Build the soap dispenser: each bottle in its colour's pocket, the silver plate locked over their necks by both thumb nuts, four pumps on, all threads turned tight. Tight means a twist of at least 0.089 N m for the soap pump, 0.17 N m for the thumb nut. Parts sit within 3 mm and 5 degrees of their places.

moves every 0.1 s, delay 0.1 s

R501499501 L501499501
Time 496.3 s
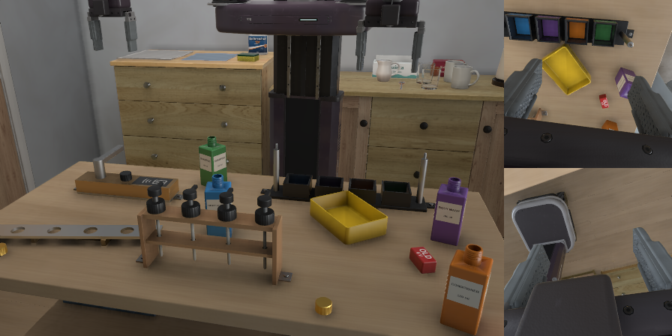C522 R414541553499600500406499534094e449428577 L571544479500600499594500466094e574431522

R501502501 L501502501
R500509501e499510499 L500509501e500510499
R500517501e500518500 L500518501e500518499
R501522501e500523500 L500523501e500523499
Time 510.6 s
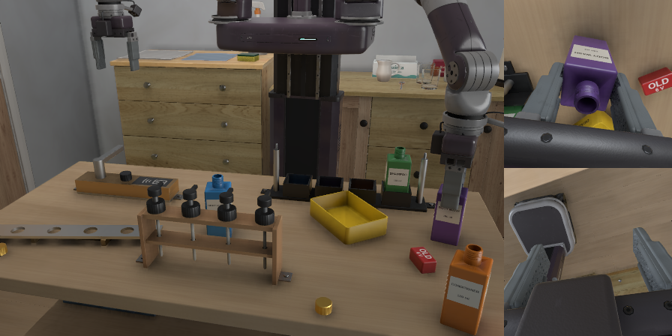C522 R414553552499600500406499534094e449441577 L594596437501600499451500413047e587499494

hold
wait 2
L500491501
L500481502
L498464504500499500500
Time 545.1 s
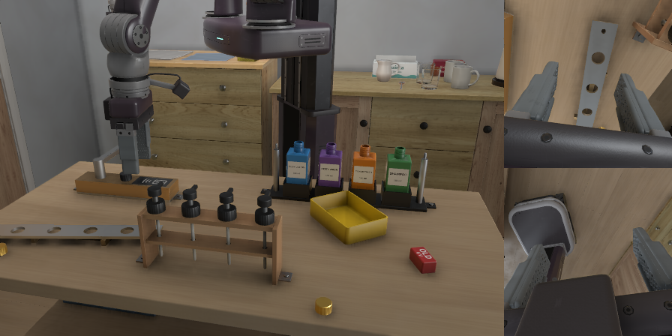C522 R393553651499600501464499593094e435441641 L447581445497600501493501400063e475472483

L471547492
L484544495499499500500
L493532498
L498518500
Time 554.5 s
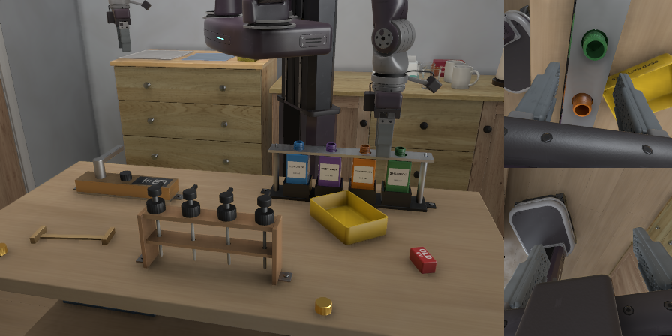C522 R394553651499600501464499593094e435441641 L573585476501600499478499403059e556464496

L481476462497488502500
L475486450495481503500
L472494444494477504500
L472497442494475505500
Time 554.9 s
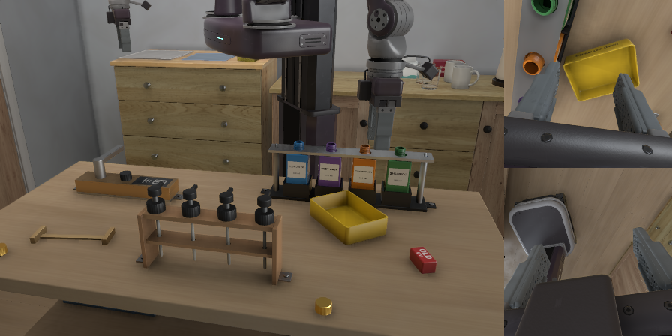C522 R394553651499600501464499593094e435441641 L564577459498600494498494400059e548458492

L472498443494475506500
L472499443493475506500
L472499442493474507500
L471499442494474507500
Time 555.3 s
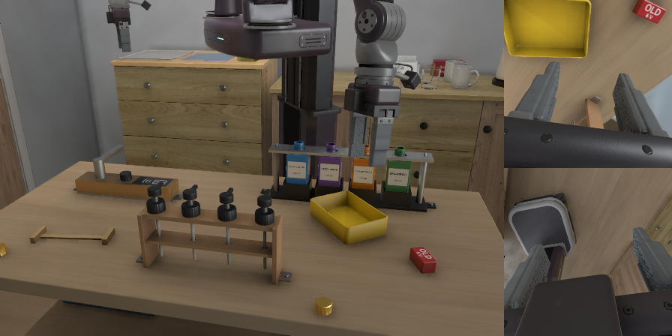C522 R394553651499600501464499593094e435441641 L553576434495599484534487407059e541463483

L472501443494475508500
L472504443494476509500
L473509443494476509500
L473515445494475509500
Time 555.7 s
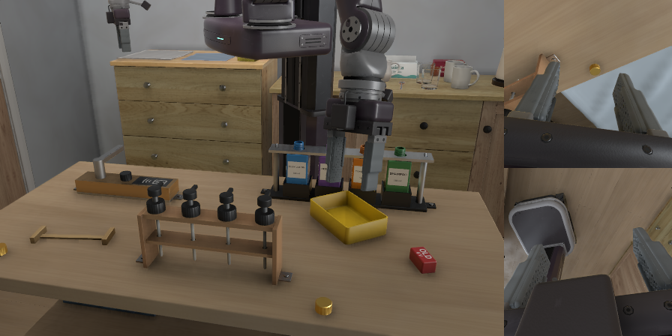C522 R393553651499600501464499593094e435441641 L541577410491596474566487426059e534471474

L475526450494475510500
L478535455495476511500
L484543466496480510500
L490547478496484508500
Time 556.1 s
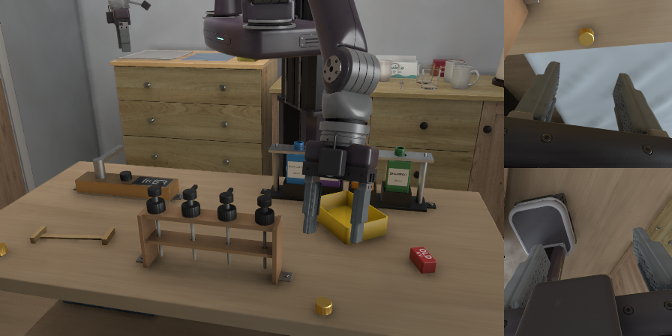C522 R393553651499600501464499593094e435441641 L531589390488593465589495454059e529491465

L495540489496489506500
L498527496
L500512500
L501504501
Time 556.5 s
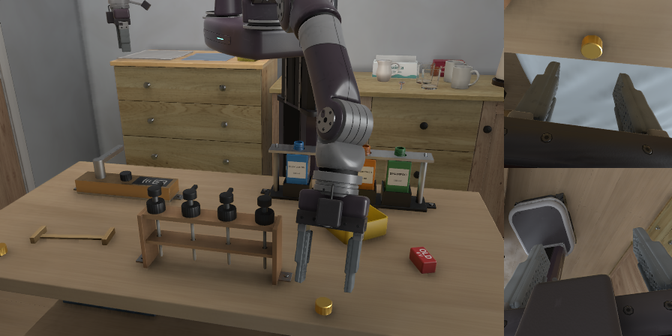C522 R393553651499600501464499593094e435441641 L529604385486591461594500465059e528512465

hold
hold
L501504501500500500479
L501510502
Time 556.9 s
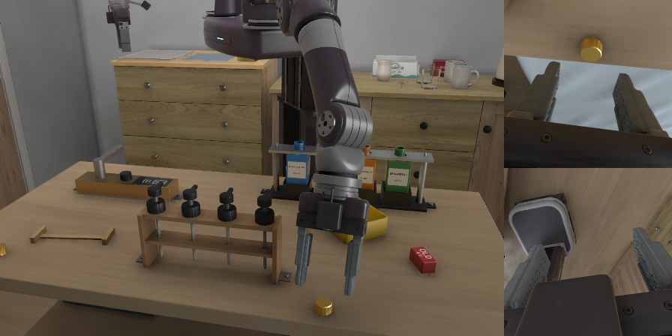C522 R393553651499600501464499593094e435441641 L529604385486591460594499465059e528513465

L500516502
L500518501
L500515501
L501509501
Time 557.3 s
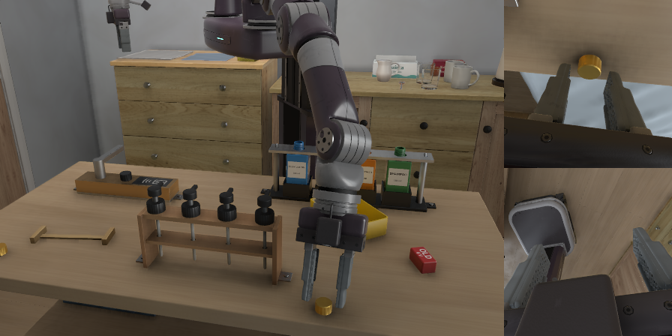C522 R393553651499600501464499593094e435441641 L529612385486591461594500465038e527522466

L500503501
L500500501
hold
hold
L500499501500499500481
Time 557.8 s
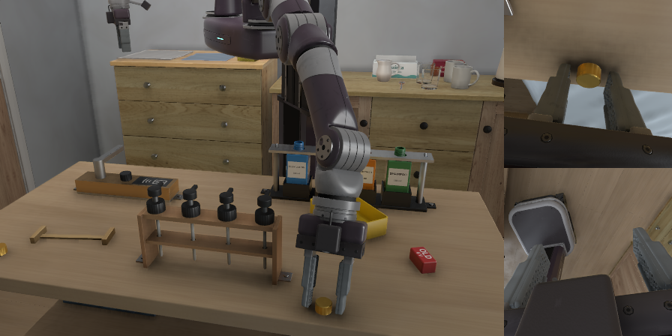C522 R393553651499600501464499593094e435441641 L529613385486591461594499465038e527526468

hold
L500498501500500500500
L501498501
hold
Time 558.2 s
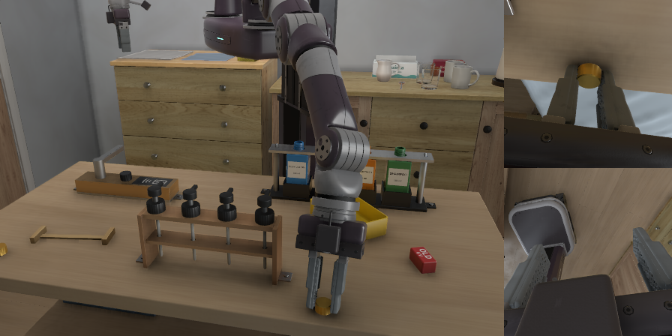C522 R393553651499600501464499593094e435441641 L529613385486591461594500466024e527526467

L500499501500500500494
hold
hold
hold
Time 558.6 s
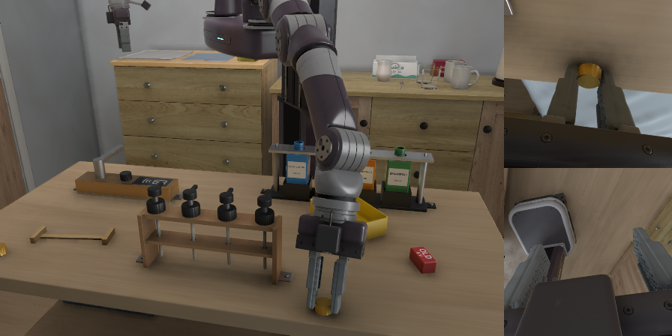C522 R393553651499600501464499593094e435441641 L529613385486591461594499466024e527527468

L501491501
L500482501500501500500
L500467502500504500500
L498454506500509500500
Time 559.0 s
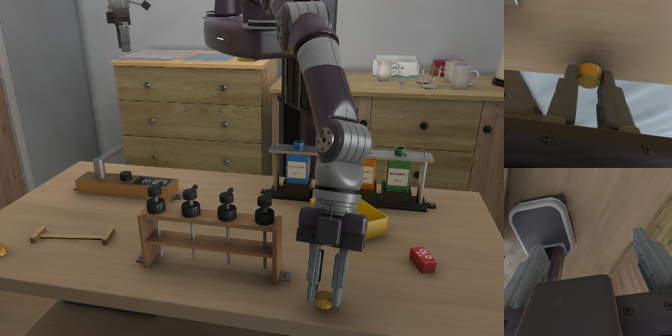C522 R393553651499600501464499593094e435441641 L529609385486591461594499465024e527521466

L497442511500516500500
L496439518501522500500
L494440526501525501500
L491444535501526501500
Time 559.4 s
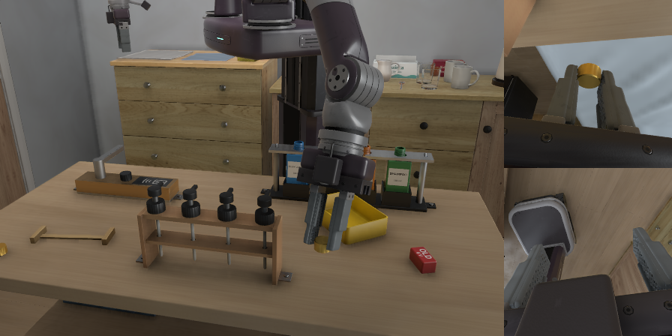C522 R393553651499600501464499593094e435441641 L527586390477591465582498443024e529496465

L489453545501525500500
L488462554501525500500
L487474560502525501500
L487483564502526501500
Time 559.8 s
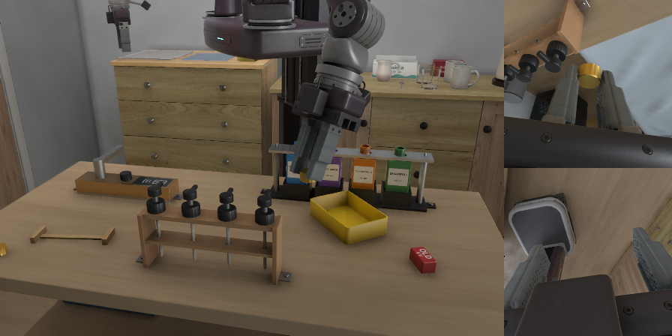C522 R393553651499600501464499593094e435441641 L523568409467591475557498418024e530472474

L487491567501526500500
Re501500500 L487496567501525500500e498475520
L487498564501523500500
L488499558501519501500
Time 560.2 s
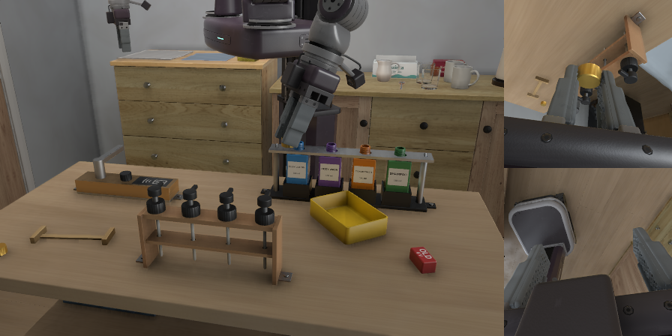C522 R394553651499600501464499593094e435441641 L517565437461591489525498403024e530459484

L491500544501512501500
L495500528
L498499514501502500500
hold
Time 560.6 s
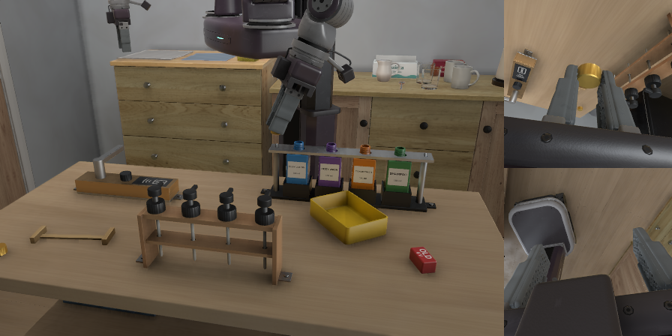C522 R393553651499600501464499593094e435441641 L514565453460591495510499401024e528454490

hold
hold
hold
hold
B500499504
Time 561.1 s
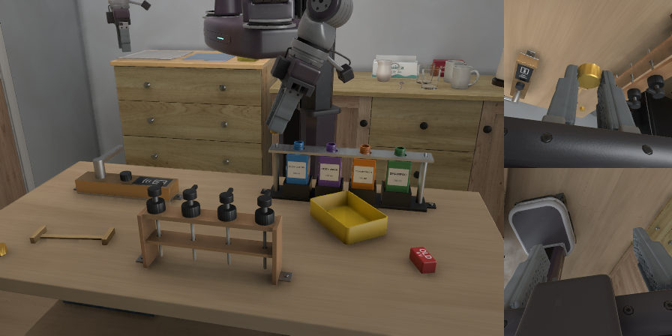C522 R393553651499600501464499593094e435441641 L514565453460591496510499400024e528453491

B501498512
B502497521
B503497529
B503496537
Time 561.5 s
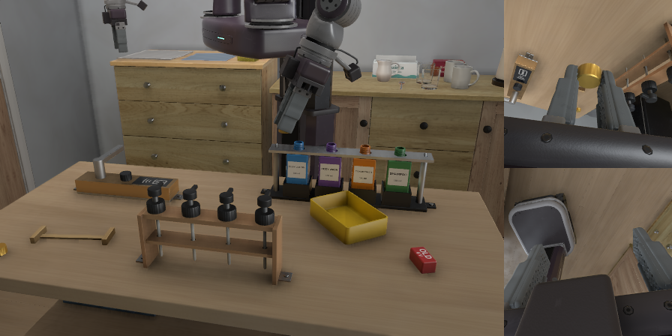C522 R390553647499600501460499592094e433441639 L519565454460591494514499401024e531453492

B504494546
B504493553
L500499501 B505492559
B505492565
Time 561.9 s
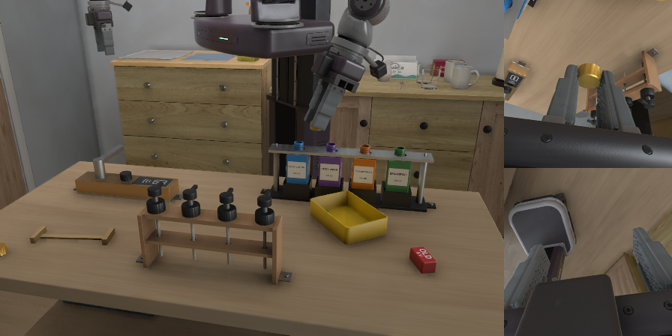C522 R381553631499600500448499585094e425441630 L536565458461591488528499404024e541453496

B506491571
B507490575
B507490578
B507490582
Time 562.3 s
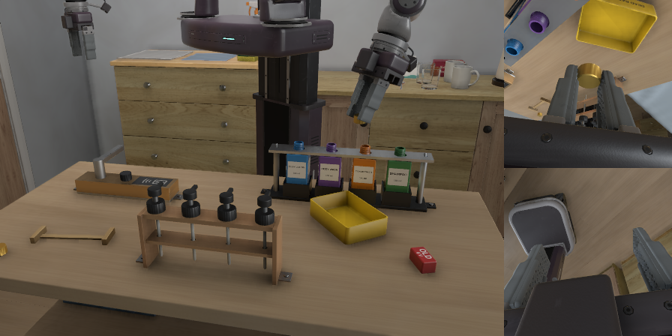C522 R372553605499600500431499572094e415441614 L559565468464591480547499412024e556454507

B508489584
B508489584
B507489584
B507490584
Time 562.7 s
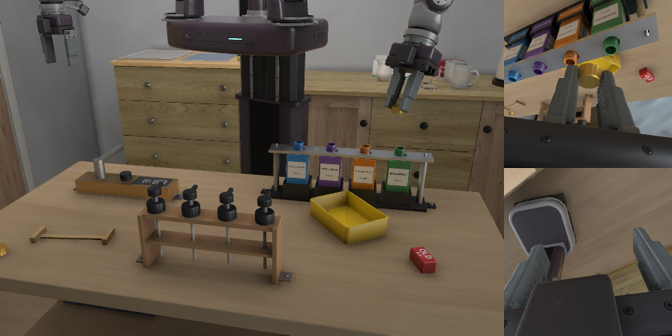C522 R368553573499600500415499553094e408441593 L583565487470591472568499426024e571454523

B507490581
B507490578
B507490576
B506491571
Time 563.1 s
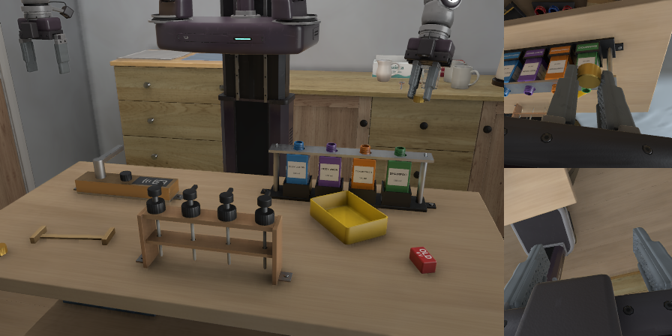C522 R372553542499600500405499531094e406441571 L601565509478591466583499444024e581454542

B506492566
B505492559
B504493553
B504494546
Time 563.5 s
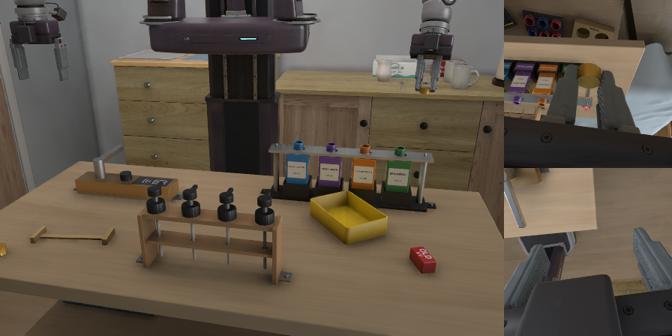C522 R380553519499600500401499513094e408441552 L612565530485591462592499461024e586454559

B504495538
B503496530
B501497522
B501499513
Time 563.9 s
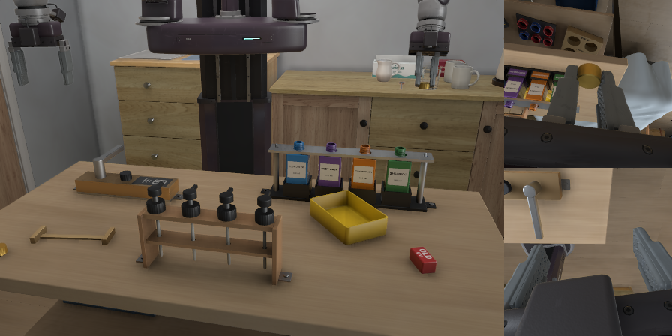C522 R387553506499600500400499502094e412441542 L616565542489591461596499471024e587454569

hold
hold
hold
hold
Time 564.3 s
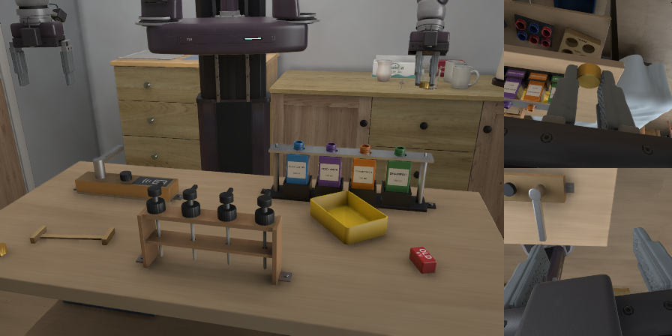C522 R388553505499600500400499501094e412441540 L617565544489591461596499472024e587454571

R499500493500500500460
R499500483499500500460
R498500467497499499460
R497500452494498499484
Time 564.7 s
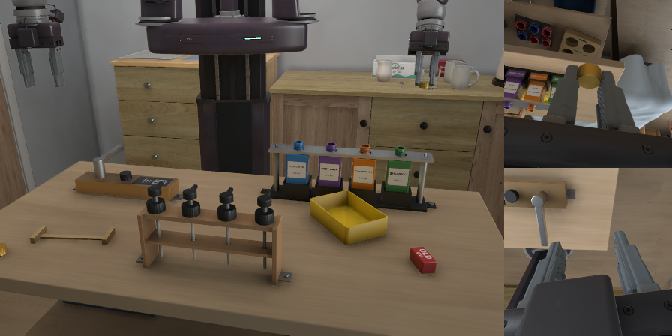C522 R388553500499600499400499501053e412442538 L616565544489591461596499472024e587454571

R498500443492497499500
R498500438490497499500
R497501436489497498500
R497503437489496498500
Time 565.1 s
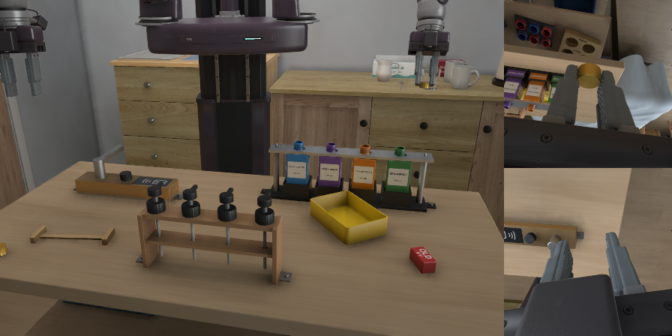C522 R387553475501599488400501497039e411449529 L616565544489591461596499472024e587454571

R497509438488496499500
R498517440488497499500
R498527445488497499500
R498536452488497499500
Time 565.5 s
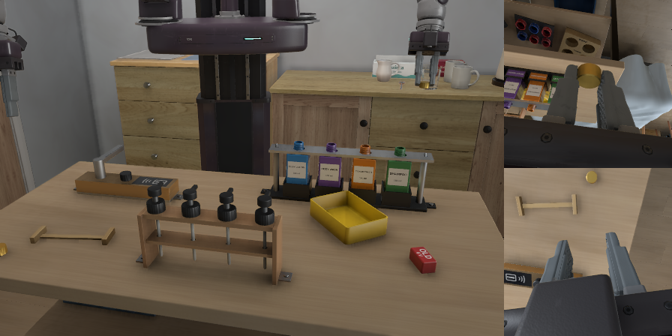C522 R386558449505596474400503491039e409462518 L616565544489591461596499472024e587454571

R498545460488497499500
R498551468488497500500
R499555476488497500500
R499557482488497500500
